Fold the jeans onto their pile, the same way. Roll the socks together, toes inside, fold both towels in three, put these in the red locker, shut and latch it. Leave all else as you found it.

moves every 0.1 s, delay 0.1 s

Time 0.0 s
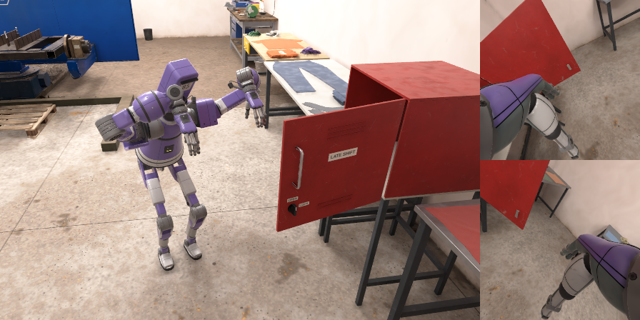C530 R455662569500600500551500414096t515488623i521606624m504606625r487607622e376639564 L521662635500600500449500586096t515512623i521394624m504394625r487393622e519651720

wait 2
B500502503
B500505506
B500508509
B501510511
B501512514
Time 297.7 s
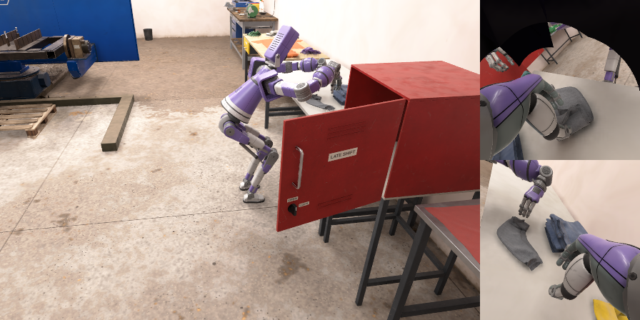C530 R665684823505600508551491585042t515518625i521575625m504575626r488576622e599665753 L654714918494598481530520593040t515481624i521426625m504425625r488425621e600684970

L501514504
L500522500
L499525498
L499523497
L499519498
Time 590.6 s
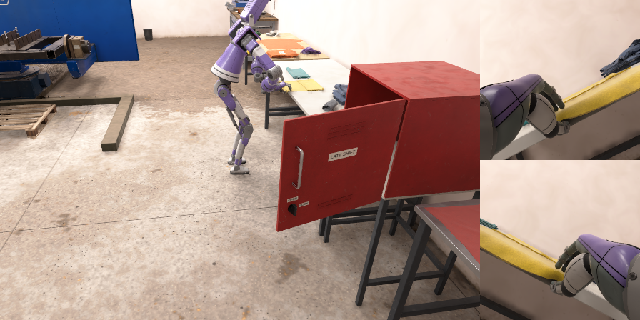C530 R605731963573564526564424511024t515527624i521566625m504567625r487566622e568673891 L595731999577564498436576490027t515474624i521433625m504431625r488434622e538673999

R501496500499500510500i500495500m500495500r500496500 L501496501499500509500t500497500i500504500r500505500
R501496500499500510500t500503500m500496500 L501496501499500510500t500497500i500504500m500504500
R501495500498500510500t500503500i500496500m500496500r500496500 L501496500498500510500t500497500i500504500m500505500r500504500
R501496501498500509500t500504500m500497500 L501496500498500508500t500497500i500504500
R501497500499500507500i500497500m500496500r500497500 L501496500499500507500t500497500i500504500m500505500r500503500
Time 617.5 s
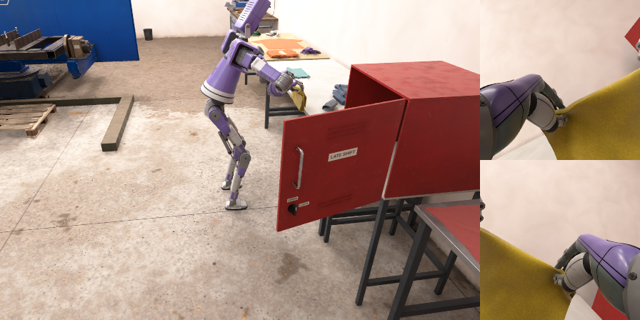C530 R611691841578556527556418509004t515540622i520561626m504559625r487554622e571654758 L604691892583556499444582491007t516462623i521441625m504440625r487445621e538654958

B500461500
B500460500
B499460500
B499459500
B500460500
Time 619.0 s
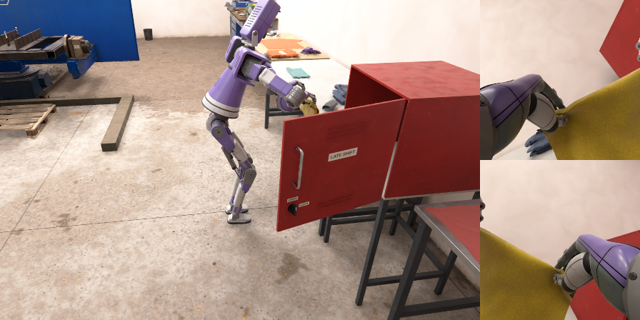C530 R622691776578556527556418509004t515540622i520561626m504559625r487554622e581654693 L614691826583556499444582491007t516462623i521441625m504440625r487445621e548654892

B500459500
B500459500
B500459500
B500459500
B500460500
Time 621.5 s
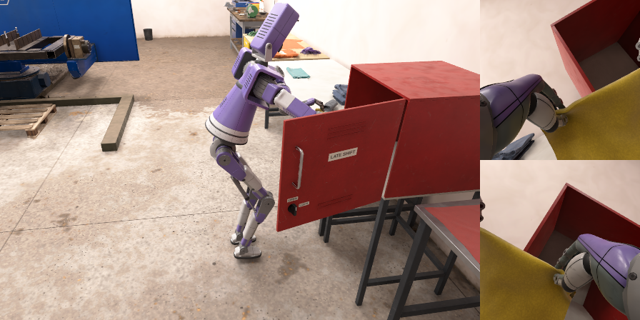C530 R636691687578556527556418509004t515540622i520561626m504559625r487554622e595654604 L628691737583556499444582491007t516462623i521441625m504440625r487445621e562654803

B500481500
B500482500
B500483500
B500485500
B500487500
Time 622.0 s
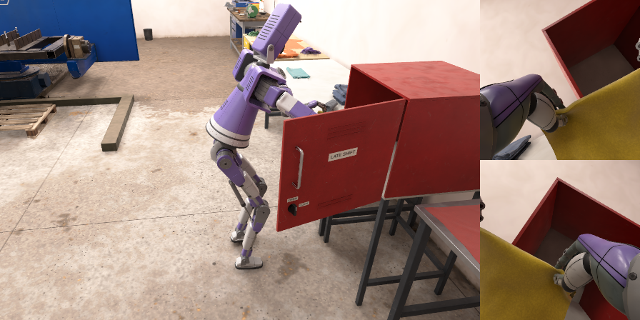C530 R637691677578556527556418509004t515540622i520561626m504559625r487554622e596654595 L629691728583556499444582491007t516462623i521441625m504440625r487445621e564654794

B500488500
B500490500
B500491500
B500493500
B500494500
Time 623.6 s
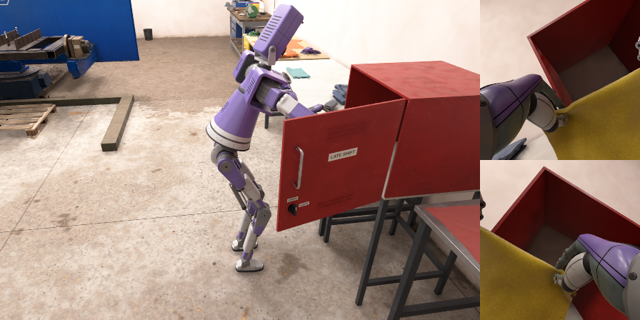C530 R643691661579556525556417509004t515541622i520560626m504559625r487554622e593648580 L635691711583556502444583491007t516462623i521441625m504440625r487445621e574659777

R517501476499502500500 L517501475502499500500e517507475
R518501477499502500500 L517501476502498499500t500493498i500506498m500502499e516507475
R519501477499502499500 L519501477t500494498i500505498e515506475
R521502478499502499500 L521501478501499500500e514504475
R524501480499502499500 L523501479501498500500t500493498i500506498e513503475
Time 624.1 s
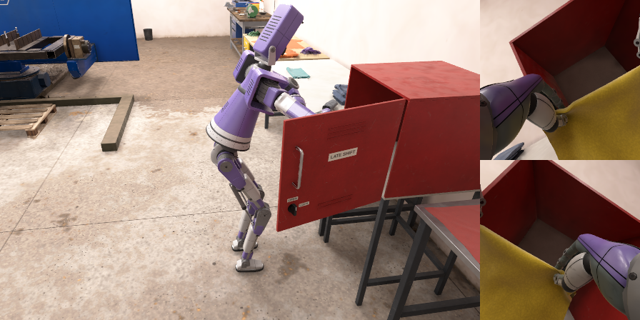C530 R653692648581556521555417509004t515540622i520560626m504559625r487554622e588644574 L645692698583555505445583491007t516462623i521440625m504440625r487445621e583662763

R525502481 L525502480t500492498i500507498m501503499e512502475
R526502483499501499500 L526502482501499500500t500489497i500509498m501504499e511501477
R527501485499502499500 L527501484501499499500t500488496i499510497r500501500e510500478
R527501488499502499500 L527502488501499499500t501485494i499512496m500506498e509500480
R527502491 L527501492501499499500t501483493i499513495m500507497r500502500e507499482
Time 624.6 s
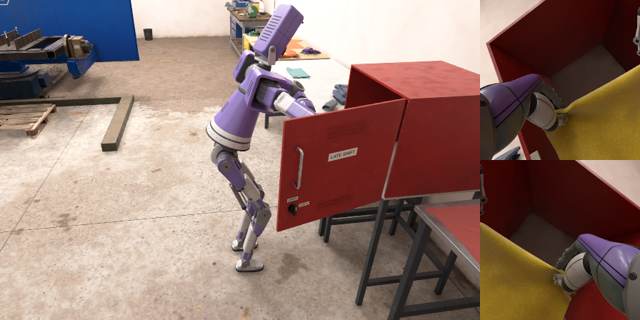C530 R667693638582554518554416508004t515540622i520560626m504559625r487554622e589642574 L659693689583555509446584491006t516461623i521441626m504441625r487445621e588663751

R528502494 L528501494e506498484
R528501495499501499500 L528501495t501483493e506497484
R528502496 L528502496501500500500e506498484
R530502496 L530501496e506498483
R530502498500501500500 L530502498500499499500e505498482
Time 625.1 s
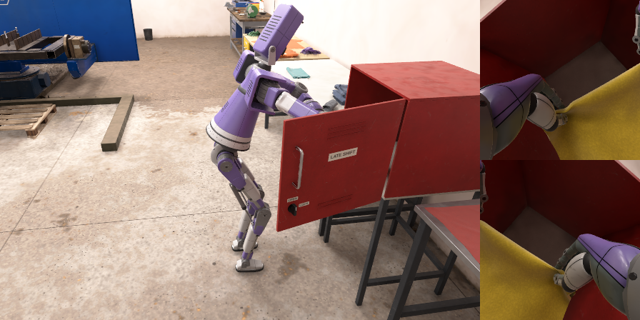C530 R682694635583554516553416509004t515540622i520560626m504559625r487554622e594643580 L674694686584554511447584492005t516461623i521441626m504441625r487447621e591662742

R531501499 L531502499i499513495e505497481
R532501500500501499500 L532502501e504497480
R530502501 L531501502
R525502502 L526500502
R519501502 L519501502501500500500
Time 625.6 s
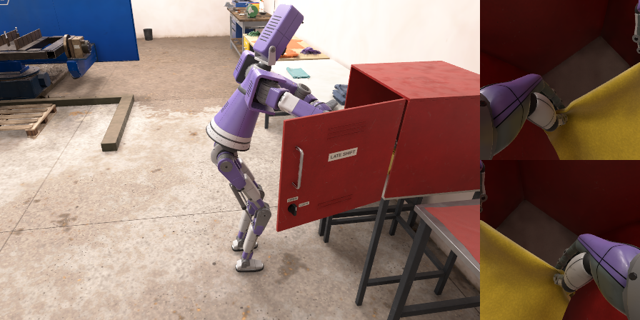C530 R699695635583553516552415508004t515540622i520560626m504559625r487554622e601646589 L691695686584553511448585491005t516461623i520441626m504441625r487447621e593661731

R510500501 L509501502
L502500501
Lt501486495i500512496m500505498
Lt500492498i500508498m500504499
Lt500494498i500507498m500503499
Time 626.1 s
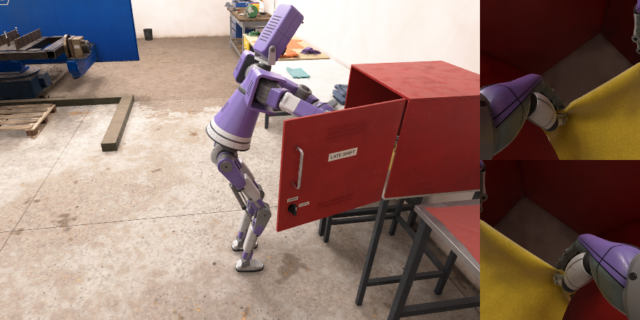C530 R702695636583553515552415508004t515540622i520560626m504559625r487554622e602646591 L694695686584553512447585492005t516461623i521441626m504441625r487447621e594661729

Lm500504499r500501500
hold
Lt500492498
Li500508498
hold
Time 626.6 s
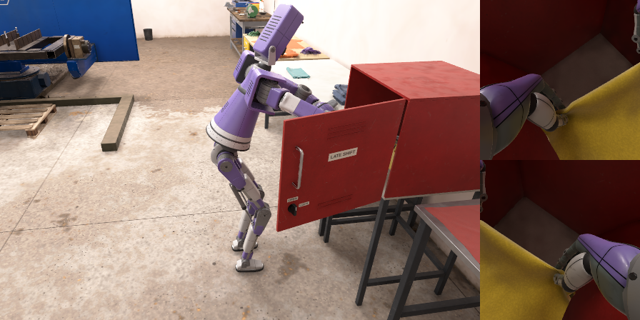C530 R702695636583553515552415508004t515540622i520560626m504559625r487554622e602646591 L694695686584553512448585492006t516462624i521441626m504442626r487448622e594661729

Lr500501500
Li499508497m500504498
hold
hold
Lt500491497
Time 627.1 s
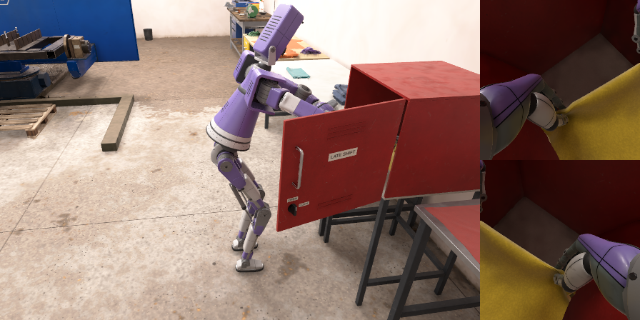C530 R702695636583553515552415508004t515540622i520560626m504559625r487554622e602646591 L694695686584553512447585492006t516462624i521441626m504442626r487448622e594661729

hold
hold
hold
hold
B505501500
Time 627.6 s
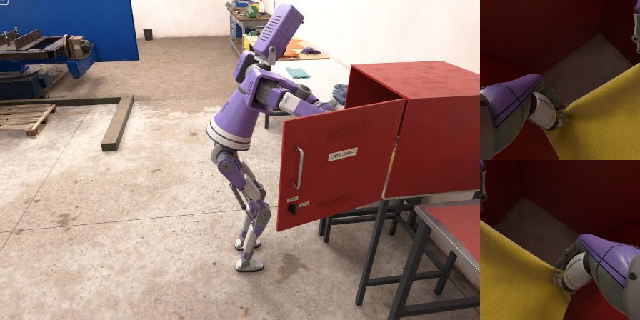C530 R702695636583553515552415508004t515540622i520560626m504559625r487554622e602646591 L694695686584553512447585492006t516462624i521441626m504442626r487448622e594661729

B517505499
B529509499
B534510499
B527507499
hold
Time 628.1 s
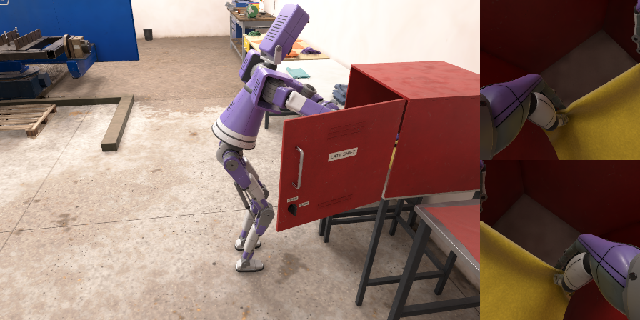C530 R714695641583553515553415508004t515540622i520560626m504559625r487554622e614646596 L706696691584553511447585492006t516462624i521441626m504442626r487448622e606661734

L496497497500500499500
hold
hold
hold
hold
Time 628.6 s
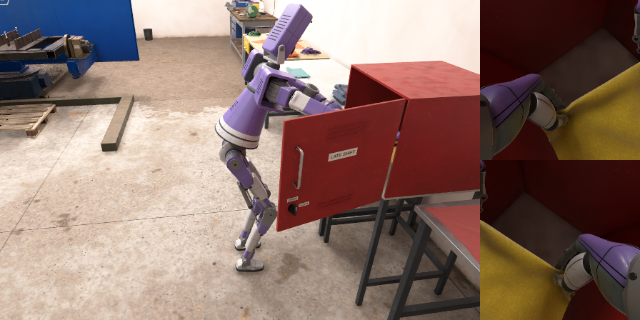C530 R714695640583553515552415508004t515540622i520560626m504559625r487554622e614646596 L707695691584553511448585492006t516462624i521441626m504442626r487448622e606661734

L499499500
hold
hold
hold
hold
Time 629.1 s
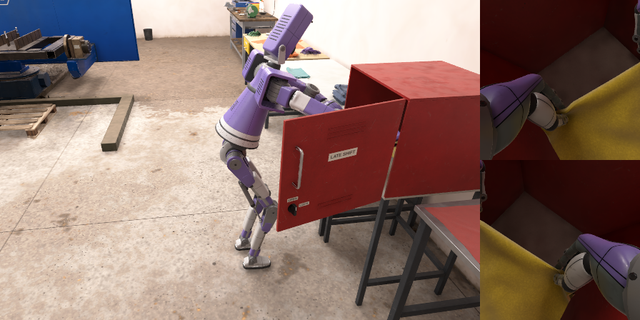C530 R715695641583553515552415508004t515540622i520560626m504559625r487554622e614646596 L707695691584553511448585492006t516462624i521441626m504442626r487448622e606661734

hold
hold
hold
hold
hold
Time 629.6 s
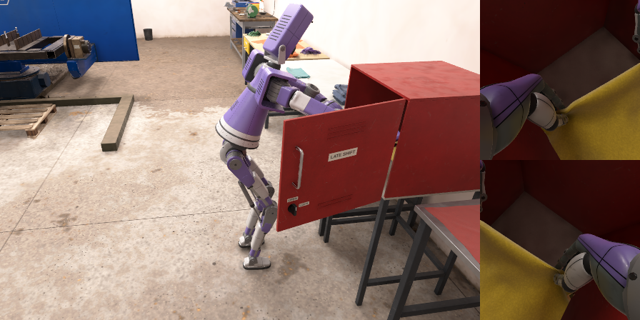C530 R715695641583553515552415508004t515540622i520560626m504559625r487554622e614646596 L707695691584553511448585492006t516462624i521441626m504442626r487448622e606661734

R504504501 L504504499
R509509502 L509508499e495509485
R509512502 L509512499e493513482
R505512500 L505513499500500501500t500490497i500509497m501505498e493511484
R496512499499500501500 L495512498500500501500t500491497m501504498e495509496
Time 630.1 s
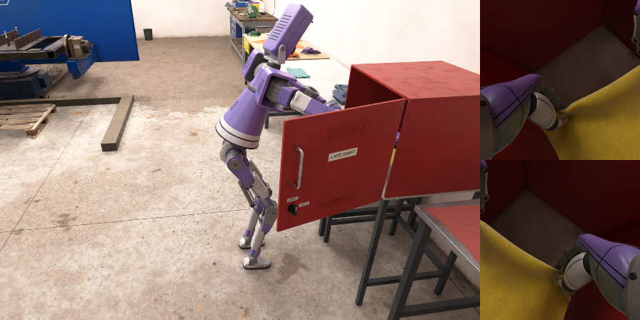C530 R718699641583553515552415508004t515540622i520560626m504559625r487554622e616650600 L710699691584553511447585492006t516462624i521441626m504442626r487448622e604665727

R488511498499500502500 L487511497499500502500
R483511497500500503500 L483511498499500503500i499508497
R482509497500500503500 L483510498499500503500
R482510497500499503500 L483510498500500503500
R483510497500499504500 L483509497499501503500
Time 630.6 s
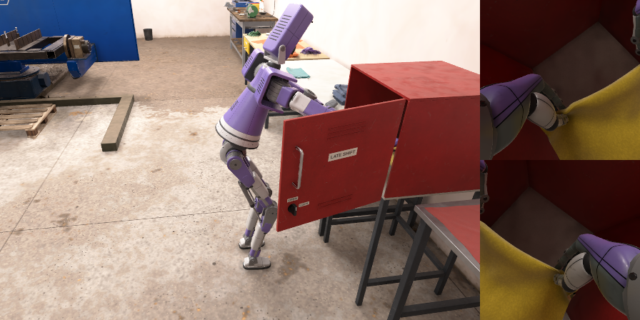C530 R710705640581557515556418509004t515540622i520560626m504559625r487554622e612650596 L703705689581557510444582491006t516462624i521441626m504442626r487448622e601669733

R484510497500499504500 L483510497499501503500
R484510497500499504500e496497493 L484510497499501503500
R485511497500499504500 L486511498499501504500
R486511498500499504500 L486512498499501505500
R486514498499499505500 L486514498499500505500
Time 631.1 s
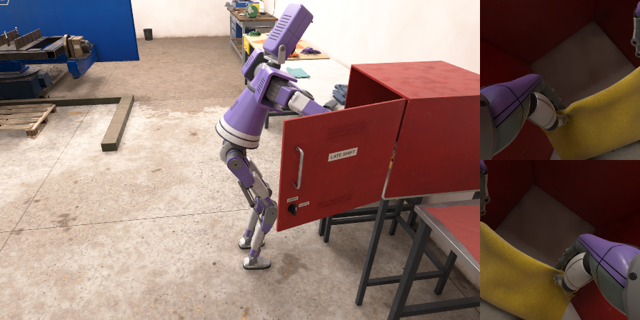C530 R702711638576562516562422510004t515540622i520560626m504559625r487554622e610649592 L694711688578563508438578491006t516462624i521441626m504442626r487448622e599672738

R488514498500499505500 L488514498498500505500
R489516498500499506500m500494498 L489516499498501505500
R491517498500499506500 L491516499498502505500e498502505
R493517498500499506500t502516494 L493516500498501506500
R494517498500499507500r500499500 L494517500498501507500
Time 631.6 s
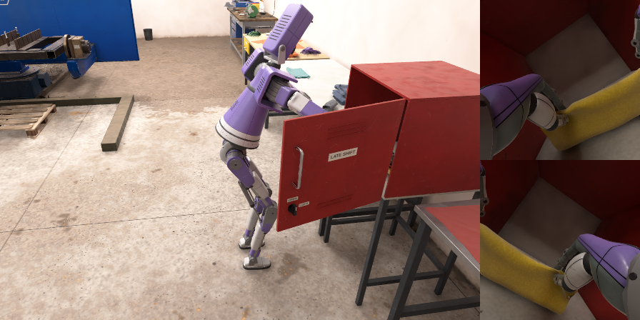C530 R696719638570570517569429511004t515540622i520560626m503558625r487554622e608651590 L688719687571570505431572489006t516462624i521441626m504442625r487448622e597674740

R494517499500499507500e496505498 L494518499498501507500
R495518499500499508500i500486495 L494518500497502507500
R496518498500499509500 L495518499497502508500
R497516499500499510500m501494498 L497517500497501509500
R497515499500499509500 L498514500498500509500
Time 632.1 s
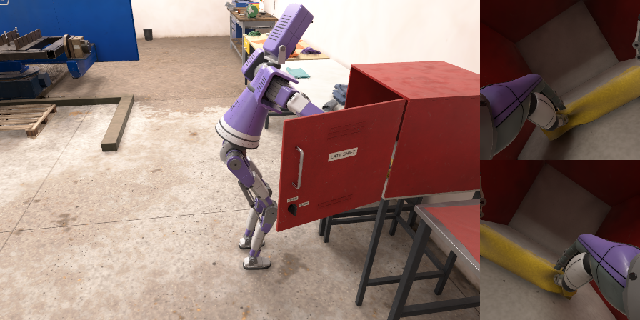C530 R693729637558579518579439512004t515540623i521559626m503558625r487553622e607653590 L684729687561579500421561488006t516463624i521442626m504442625r487448622e595676740

R498510500500499506500 L499510500499500506500
R499506500r500499500 L499506500499500503500
hold
Lt500488496i500509497m500504499
Lt500486495i500510497
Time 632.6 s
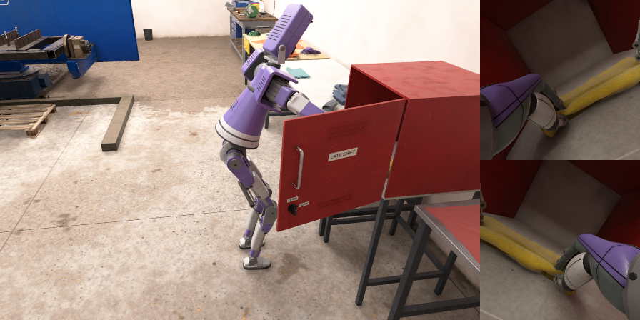C530 R692732637553583519582445513004t515540623i522559626m504558625r487553622e607653590 L684732687556583498417555487005t516462624i521442625m504443625r487448622e595676740

Lt500484494i499511496m500505498
Lt501482493i499512496m500506498
Lt501480492i499513495
Lt501479491m500506497
Li499513495
hold
Lt501479492
hold
hold
hold
Rm500494497
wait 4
R497501499500500499500 L498499500500500499500
R494498498500500498500 L495495499501500497500
R493496497500500497500 L493493499501500496500e500499505
R492495498500500496500 L493493499501501496500
R492497498 L493497500501500497500t500486495i499510497m500505499
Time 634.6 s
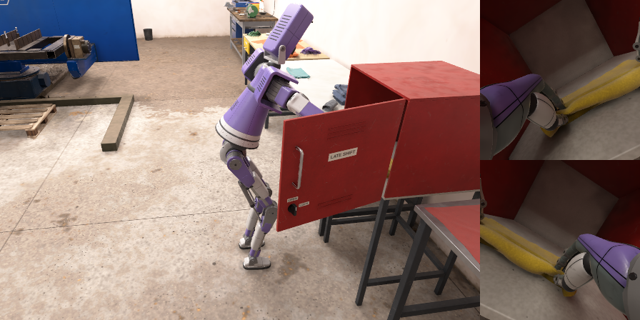C530 R690730636555581519580442513004t515540623i522559626m504558625r487553622e606652588 L682730686559581499420558487005t516462624i521442626m504443625r487448622e595676742

R492500498 L492500499t500491497i499507498m500503499
R492501498501500499500 L491502498500500499500r500501500
R491502499 L491502498m500504499
R491502499500500499500 L491502499500500499500
R492501499 L493501499
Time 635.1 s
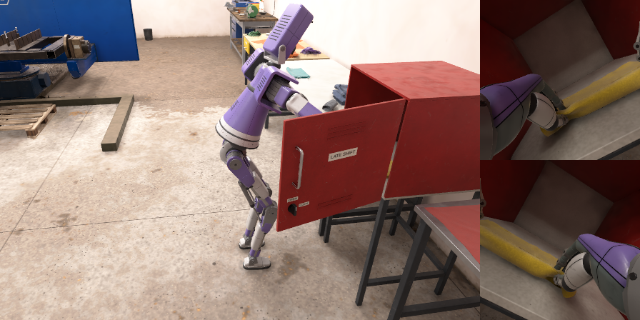C530 R685730635557580520579440513004t515540623i522559626m504558625r487553622e603653586 L677730686561579499421560488006t516463624i521442626m504443626r487449622e593678744

R495501499500500499500 L495502500i500508498
L498501500
hold
Lt500489496i499508497r500501500
Rt502515495i499488496
R500501500t502512496i499490496m500495498e503498502 Lt500491498i499506498m501502499r500499500
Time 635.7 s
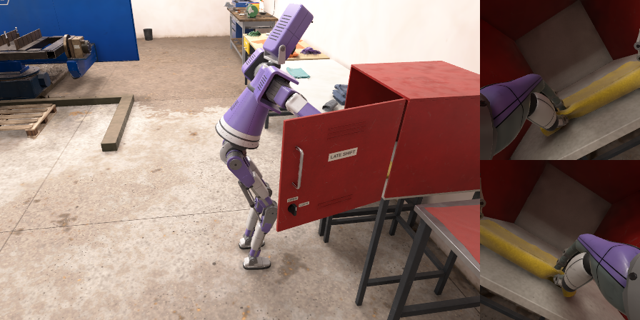C530 R683731635558579519578439513004t515540623i522559626m504558625r487553622e603653586 L676730685562579499422561488006t516464624i521443626m503444626r487449622e593679744

R500501500500500501500t502511497i499490497 L499501500t499497499i500501499m501499499r500495500
R499501500t502507498i499493498m501497499r500502500 L499502500500500501500t499503500i500497500m500496500r501491499
R498501500500500501500t501499500i499498499m501500500r500506500 Lt499501499i500500499m500499499r500494500
R499501500t501491501i500505499m500506500r501509499 L499501499500500501500t499507500i500494499m500494500r500491500
R499501500500500501500t501495501i500501499m500502500r500506500 Lt499503500i500497499m500498500r500497500
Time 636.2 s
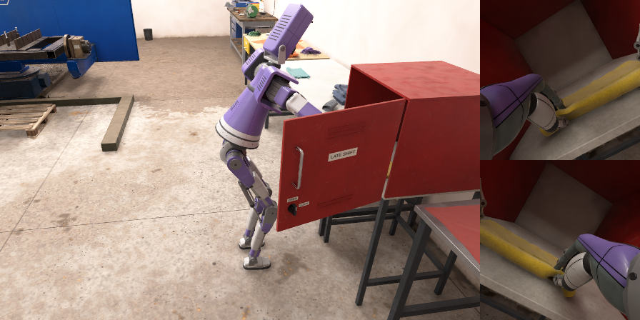C530 R683731635557580520579440513008t515537624i521560626m504559625r487557622e603652586 L675731685561579499421560488011t516466624i521441626m504441625r487441622e592679744

Rt500491501i500506500m500507500r500508500 L499501499500500501500t499508500i500493500m500493500r500493500
R498501500500500501500t500496500i500502500m500502500r500504500 L498501500t500502500i500498500m500497500r500497500
R494500499500500502500t500493500i500506500m500506500r500507500 L494500499499500501500t500505500i500495500m500494500r500494500
R490499498t500498500i500501500m500501500r500502500 L489499499499500502500t500502500i500498500m500498500r500497500
R488498497500500501500t500494500i500504500m500504500r500505500 L487498499t500504500i500496500m500496500r500496500
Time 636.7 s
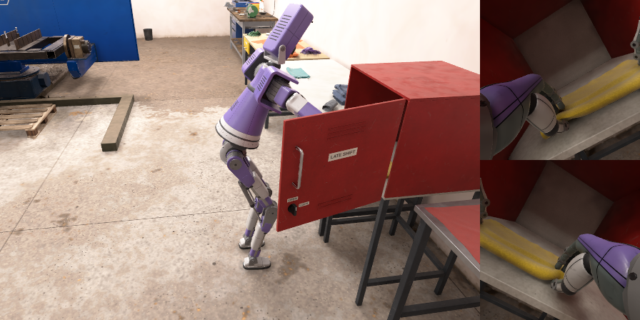C530 R681731635555581519580442513024t515527624i521567625m504567625r487567622e602651584 L673731685559581499420559487026t515474624i521433625m504433625r487432622e592679745

R487498498500500502500t500497500i500502500m500502500r500502500 L487498498500500502500t500502500m500498500r500498500e499499505
R487498497t500496500i500504500m500504500r500504500 L487498499t500503500i500497500m500497500r500498500e500499505
R487497497500500502500t500498500m500502500r500502500 L488496498500500502500m500498500r500498500
R488491498499500503500t500497500i500503500m500503500r500503500 L488491499500500503500t500503500i500498500m500497500r500497500
R489483499499500504500 L488483501499500504500i500498500
